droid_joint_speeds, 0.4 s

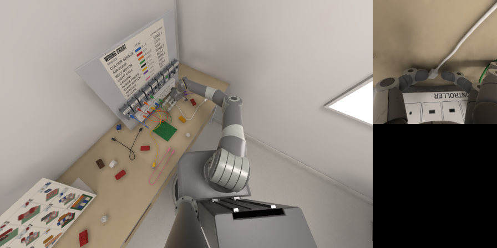R joints 27 106 82 72 -110 62 -118, 749 228 7, 19 40 -90, -82 57 8, 27, tips 0 -26 157, 30 125 156, 0 24 160, -30 128 154. Torso joints 854. Base. Head -4 62. Camera 4 152 924, 47 -3 -88, -7 -100 0

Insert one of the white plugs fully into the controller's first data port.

[0.00, 0.00, 0.00, 0.00, 0.00, 0.00, 0.00, 0.90, 0.000, 0.014, 0.000, 0.000, -0.009, 0.009, 0.000, -0.019, 0.000, 0.000, 0.000, 0.000, 0.000, 0.000, 0.000, 0.000, 0.00, 0.00]
